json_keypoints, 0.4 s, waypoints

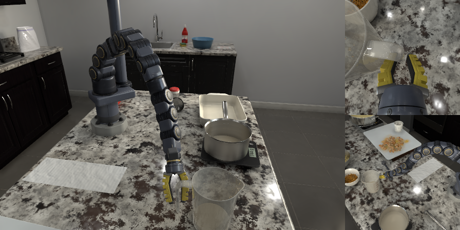R 588 -47 80, 65 -35 -68, -59 -79 -16, 19. Camera 948 -329 565, -71 53 -46, 59 81 0
{"arm": {"points": [510.2, -5.6, 161.3, 599.2, -32.0, 82.9, 576.6, -62.6, 76.9]}}

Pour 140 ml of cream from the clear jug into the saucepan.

{"arm": {"points": [507.0, -5.5, 163.7, 599.5, -26.8, 86.4, 570.9, -66.0, 78.5]}}
